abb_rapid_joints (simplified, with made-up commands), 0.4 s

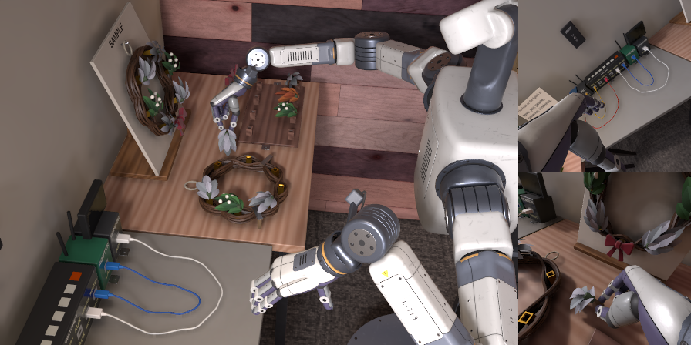R joints 54 59 -58 73 100 -52 1, 624 -360 44, -13 44 -89, 99 15 -7, 0, tips 15 35 124, 17 52 125, 7 44 66, -10 42 59, -22 40 53. L joints -14 76 52 131 83 -96 30, 381 402 284, 0 0 -100, -100 0 0, 96, tips 15 12 123, 21 -106 124, 4 -106 125, -13 -107 122, -28 -104 102. Torso joints 659. Base. Camera 371 1054 1141, 8 -75 -66, -99 -12 1
T_ROB_R: MoveAbsJ [54.1,59.1,-57.6,73.1,99.5,-51.9,0.7], v10, fine, tool0;
T_ROB_R: g_MoveTo 0.0;
T_ROB_R: Set_thumb [14.9,34.5,124.2];
T_ROB_R: Set_index [16.5,52.3,125.2];
T_ROB_R: Set_middle [6.5,44.2,66.2];
T_ROB_R: Set_ring [-10.1,41.8,58.6];
T_ROB_R: Set_little [-21.7,40.3,53.3];
T_ROB_L: MoveAbsJ [-14.0,76.0,51.8,131.1,83.4,-95.8,29.8], v10, fine, tool0;
T_ROB_L: g_MoveTo 96.0;
T_ROB_L: Set_thumb [15.0,12.0,123.1];
T_ROB_L: Set_index [21.1,-105.6,124.2];
T_ROB_L: Set_middle [4.0,-106.2,125.3];
T_ROB_L: Set_ring [-12.6,-106.9,121.5];
T_ROB_L: Set_little [-28.2,-104.4,102.2];
Set_torso [659.0];
Set_base [0.0,0.0,0.0];

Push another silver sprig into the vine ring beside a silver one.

T_ROB_R: MoveAbsJ [52.0,57.4,-56.7,68.1,101.4,-51.2,-4.8], v80, fine, tool0;
T_ROB_R: Set_thumb [15.3,38.5,123.1];
T_ROB_R: Set_index [16.8,48.1,123.6];
T_ROB_R: Set_ring [-10.2,42.0,58.5];
T_ROB_R: Set_little [-20.8,40.3,54.1];
